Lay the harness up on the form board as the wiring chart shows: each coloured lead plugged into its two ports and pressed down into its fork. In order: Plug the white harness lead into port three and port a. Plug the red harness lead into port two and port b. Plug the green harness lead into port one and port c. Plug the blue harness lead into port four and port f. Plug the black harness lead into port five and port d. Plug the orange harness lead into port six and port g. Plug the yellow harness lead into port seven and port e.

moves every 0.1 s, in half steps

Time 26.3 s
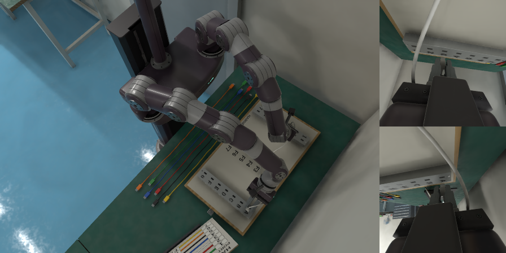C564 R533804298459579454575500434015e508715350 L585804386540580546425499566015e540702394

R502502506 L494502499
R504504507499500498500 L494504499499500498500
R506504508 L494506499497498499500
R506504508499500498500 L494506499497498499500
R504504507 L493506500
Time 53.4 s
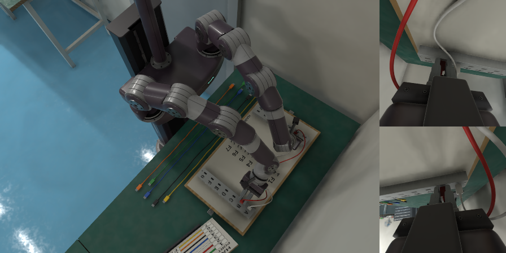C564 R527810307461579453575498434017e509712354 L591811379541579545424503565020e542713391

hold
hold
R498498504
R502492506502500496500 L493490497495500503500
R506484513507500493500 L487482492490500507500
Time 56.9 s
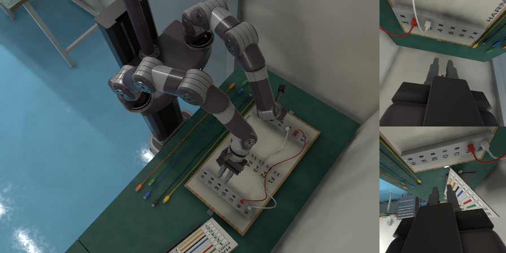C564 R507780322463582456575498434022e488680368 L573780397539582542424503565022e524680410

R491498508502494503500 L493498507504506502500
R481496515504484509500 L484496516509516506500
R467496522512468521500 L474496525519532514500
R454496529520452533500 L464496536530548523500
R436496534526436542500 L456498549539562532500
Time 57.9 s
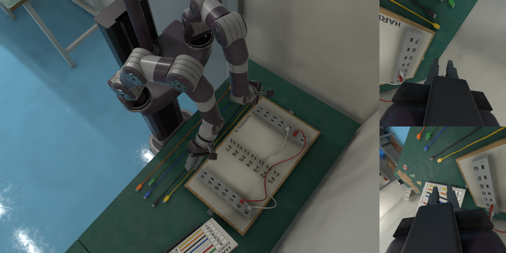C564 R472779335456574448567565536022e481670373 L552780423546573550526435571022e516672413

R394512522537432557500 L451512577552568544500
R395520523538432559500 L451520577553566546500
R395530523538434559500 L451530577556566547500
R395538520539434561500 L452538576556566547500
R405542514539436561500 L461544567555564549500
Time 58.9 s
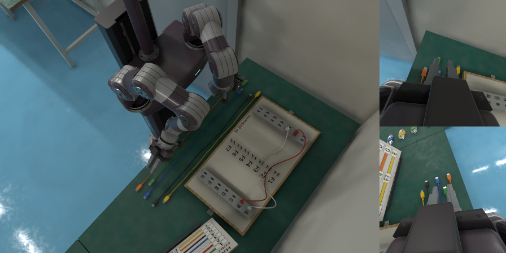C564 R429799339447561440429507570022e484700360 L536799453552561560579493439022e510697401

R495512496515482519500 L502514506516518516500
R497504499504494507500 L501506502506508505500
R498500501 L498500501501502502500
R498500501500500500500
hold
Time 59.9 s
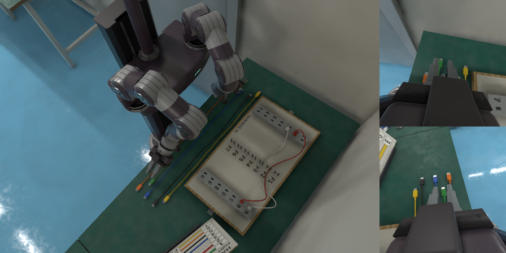C564 R427808335446560441426499567022e481709354 L539809458553560560575500434022e516707402

R490556482499502498500 L518556526
R492548488 L511548519
R494534495 L505536511
R497524499 L502526506
R498518501 L499518503
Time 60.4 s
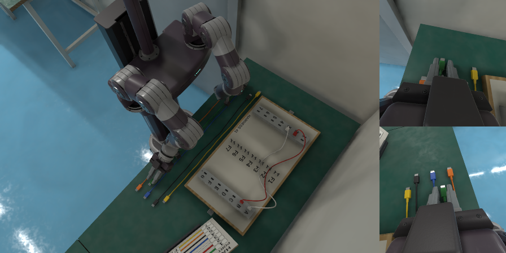C564 R426819333446560441426500567022e477721350 L542820461553560560575500434022e522720405

R498516501 L501516502
R498510501 L501510502
hold
L498500501
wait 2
R501500502500500500478 L498498501498500501478
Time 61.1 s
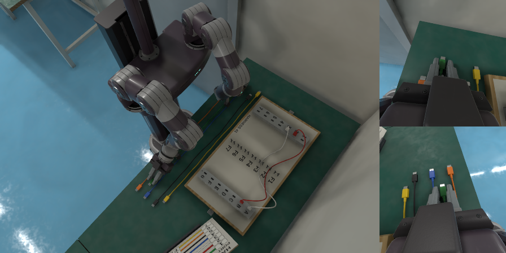C564 R426821333446560441426500567022e477723349 L542822461553560560575500434022e522722406

hold
R498498501
hold
hold
R501490504 L497490499
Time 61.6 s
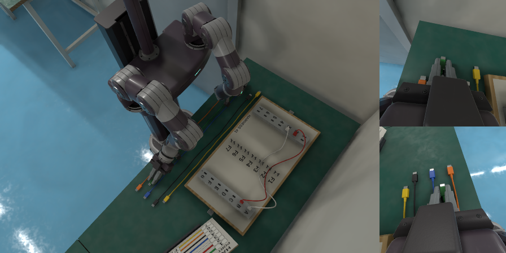C564 R426821333446560441426500567015e477723349 L542822461553561560575500434015e522722406

R503478508 L496480498
R508460512 L494462495
R512444514 L493444493
R518424512498500501500 L498422494
R526406509 L510406493502500499500
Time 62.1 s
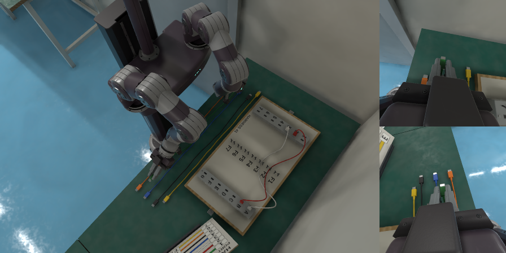C564 R429809335447560441426501567015e481711354 L541809459553561559575500434015e520709404

R542390505 L523390487
R559382501 L534382475
R577380496499500503500 L543380464
R591380489 L550380449
R606382478 L559380431
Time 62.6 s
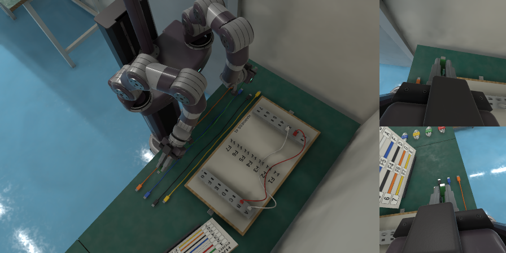C564 R447777335447560440425500566015e482674368 L551778450553562559575500434015e521673413

R617386469498500501500 L564384416
R623400457 L570398404
R625416446 L576414395
R622436434 L582434393
R615456427 L584454399
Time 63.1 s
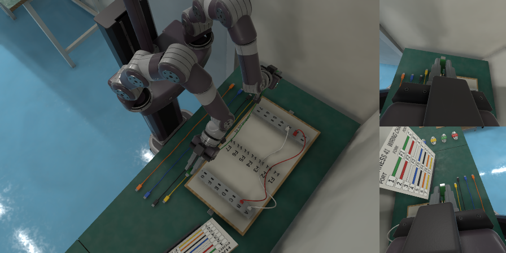C564 R480752322447560441426500567015e478659373 L571753423552561559575500434015e519659419

R602474426 L585472411
R590486429 L580486422
R575494437 L570494436
R561498444 L561498447
R549498455 L550498459
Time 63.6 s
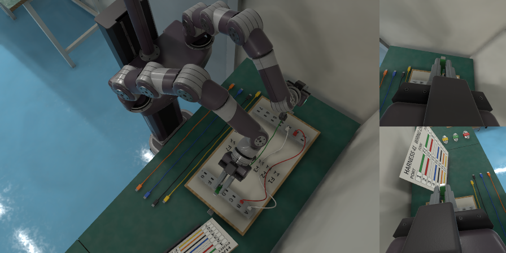C564 R504748304446560441426500567015e486672365 L591749403552561560575500434015e528671412

R538498467 L537498470
R524498479 L524498479
R514500485500498500500 L514498488
L507498496500500500500
R500498500
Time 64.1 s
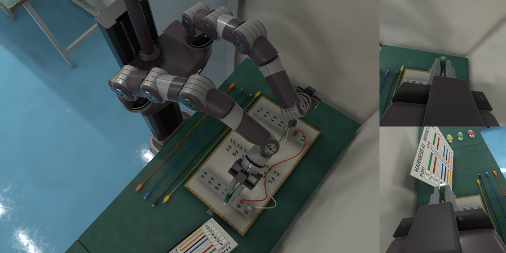C564 R510748298447560440425500566015e489679362 L598749397553561559575500434015e531678410

hold
hold
hold
hold
hold
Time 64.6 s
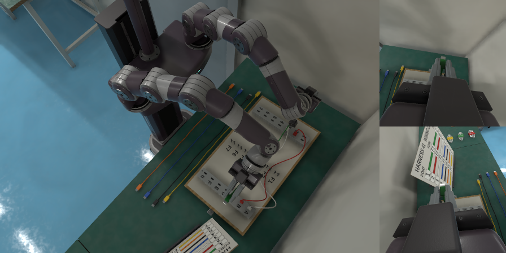C564 R510748298447560440425500566015e489679362 L598749397553561559575500434015e531678410

B504500500
L497498502 B514500500
B526500500
B534500500
B534500500
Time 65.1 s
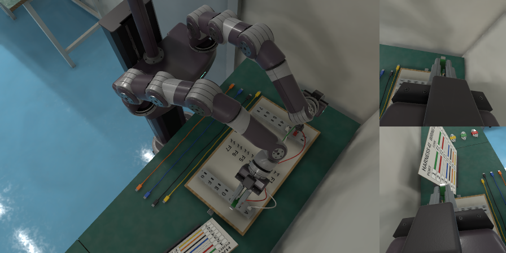C564 R517748292447560440425500566015e497680356 L605749391553561559575500434015e538678403

B527500500
B513500500
hold
hold
hold
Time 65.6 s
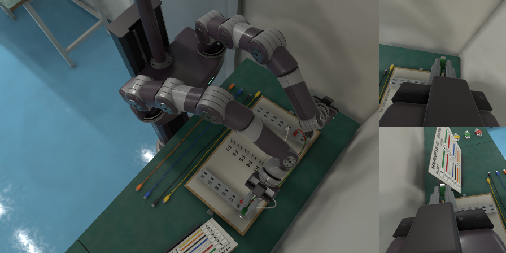C564 R522747288447560440425500566015e501678351 L609748387553561559575499434015e543677399

hold
hold
hold
hold
hold
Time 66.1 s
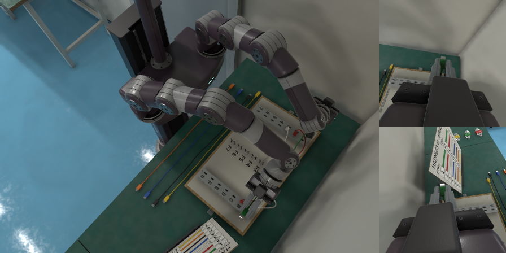C564 R523748286447560440425500566015e502679351 L611749386553561559575500434015e543678399

hold
hold
hold
hold
hold
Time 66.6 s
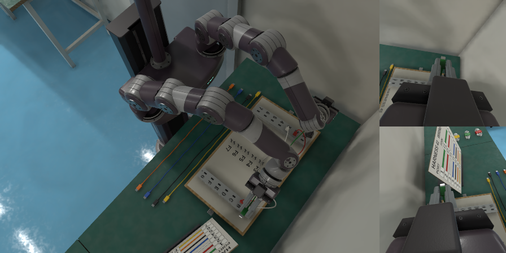C564 R523748287447560440425500566015e502679351 L610749386553561559575500434015e543678399

hold
hold
hold
hold
hold
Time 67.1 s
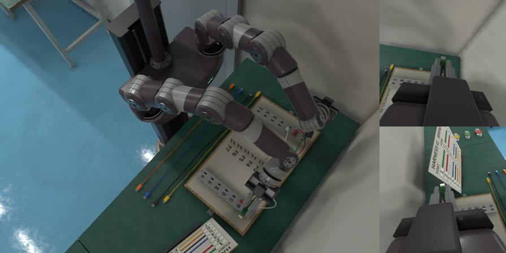C564 R523748287447560440425500566015e502679351 L610749386553561559575500434015e543678399

hold
hold
hold
hold
hold
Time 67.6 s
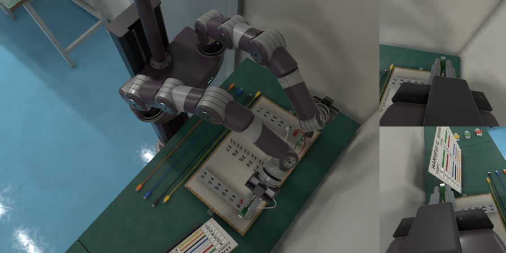C564 R523748287447560440425500566015e502679351 L610749386553561559575500434015e543678399

hold
hold
hold
R498500501 L498500501
R498502501 L498502501
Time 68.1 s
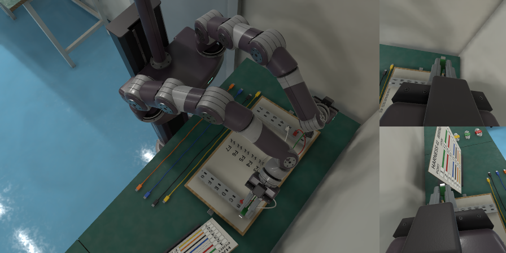C564 R523748287447560440425500566015e502679351 L610749386553561559575500434015e543678399

R498504501 L498504501
R498506501 L497506499
R498508501 L497508499
R498510501 L497510499
R498510501 L497510499
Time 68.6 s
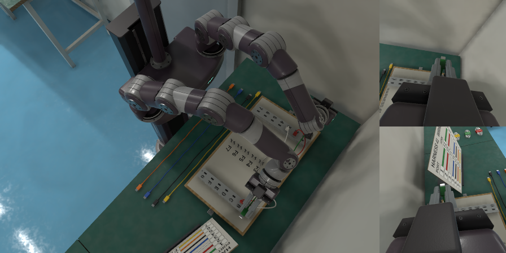C564 R523751287447560440425500566015e502681351 L610751386553561560575500434015e544680398

R498510501 L498512501
R497512502 L498514501
R497516502 L498516501
R498520501 L497520502
R498530501 L497530502
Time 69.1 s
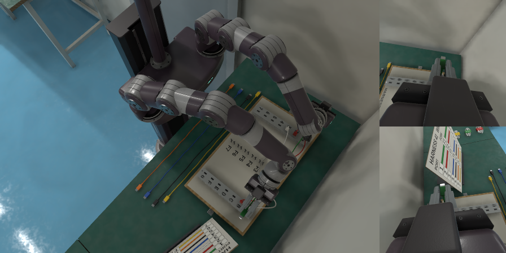C564 R523755286447560440425500566015e503684350 L610756386553561560575500434015e544683397

R498538501 L498538501
R499550503 L497550499
R499558506499500498500 L497558499499500498500
R498554508493506490500 L496554498492494491500
R496544512487516480500 L493544497482484484500
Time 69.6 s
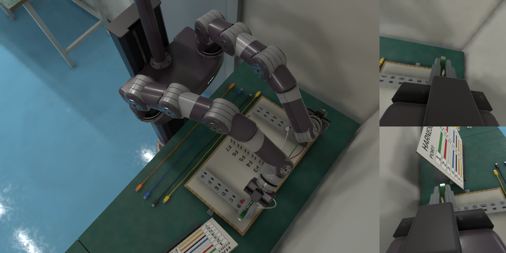C564 R523769287447560440427503568015e506693349 L610770385553561560577496436015e546693394

R484532526475534464500 L491532497465466470500
R468524541464550447500 L492522496452450458500
R458518553456560436500 L489518495444440449500
R454516558453568431500 L489516495438432445500
R459516554453574431500 L490516492437428443500
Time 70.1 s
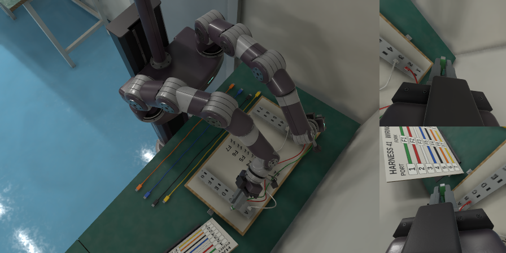C564 R515777298451565442480556580015e505686352 L608778383550566556583445491015e546696394

R472520544456574431500 L490518492438426445500
R486524529456576431500 L490524492438424445500
R500526517457578433500 L490526492440424447500
R505528511457580433500 L490530492440422447500
R507532510456580436500 L490530492441420448500
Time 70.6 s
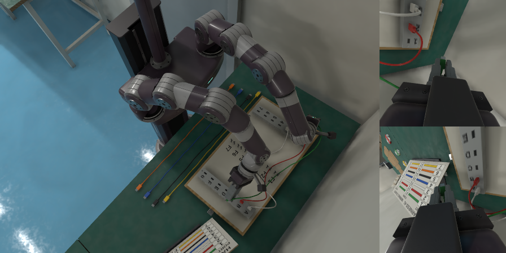C564 R513784305456572447569565532015e504686354 L606785381546573551523435573015e546698394

R507534510459580436500 L490534492442418450500
R506534513459580436500 L490536492444418453500
R506536513461580439500 L490536492448420456500
R508540512467576445500 L490538492452424458500
R508538512476560458500 L489540491461442468500
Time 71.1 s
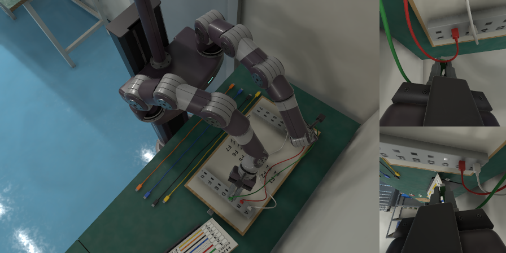C564 R515795308460578451586513451015e504692354 L603795378542578546440486579015e547705394

R509536513484540472500 L487534487474460479500
R510532515490520485500 L485532488488480489500
R511528517 L485528488495494496500
R508516512 L489518491
R503508508 L492508496
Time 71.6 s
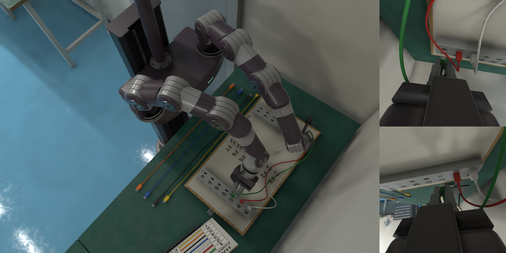C564 R518803311462579453576498435015e507700355 L600804374541580544425502566015e545713392

hold
hold
L498498501
hold
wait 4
R499500503 L497500499
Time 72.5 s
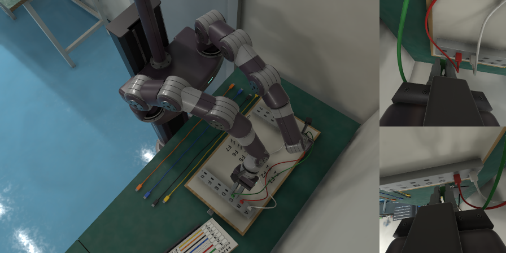C564 R518804312462579453576498435015e507700355 L600804374541580544425502567015e545713392

R503504505500502500500 L496502498500498500500
R504506507 L493504497
R504504507499502498500 L492504496
R504504507 L494504495501500497500
R502506506 L495506496
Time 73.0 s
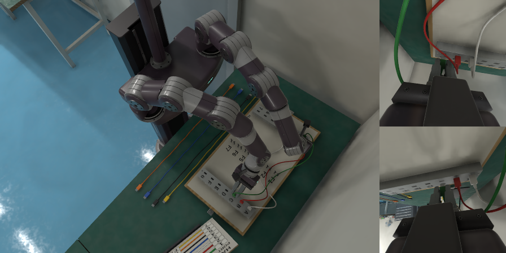C564 R520806313461579453575497434015e508702356 L599806373541580544425502566015e544715391

R499508503502500499500 L497508499
R498508501 L498508501
R498508501 L499508503
R498510501 L498508501
R498510501 L498510501
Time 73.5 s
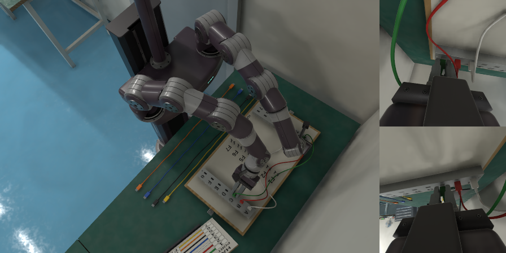C564 R520808313461579453575497434015e508704356 L599808372542579544425503566015e544719391

R498512501 L498512504
R498516501 L499516503
R498518501 L499518503
R497522499 L499520503
R498518501 L499522503
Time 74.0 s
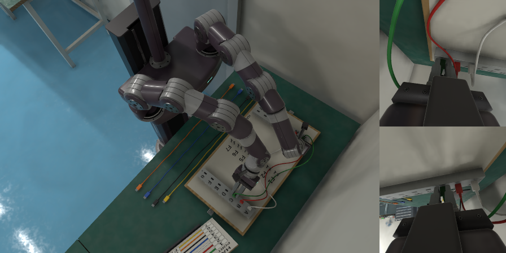C564 R520810313461579452575497434015e508707356 L598810372542579545425503566015e544722391

R498518501 L498516501
hold
R497512499 L498512501
R497508499 L498506501
R497504499 L499502503
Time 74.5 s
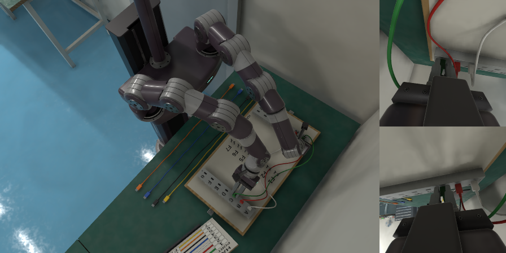C564 R520810313461579453575498434015e508707356 L598810372542579545425503566015e543722391

R498502501 L499500503
hold
hold
R498498501500500500500 L498498501
hold
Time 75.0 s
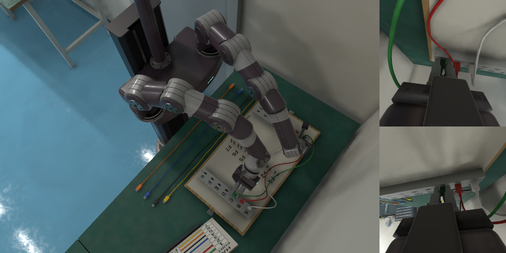C564 R520810313461579453575498434015e508706356 L599810372541579545425502566015e544721391

hold
hold
R498498501500500500510 L498498501500500500510
R498498501500500500507 L498498501500500500507
hold
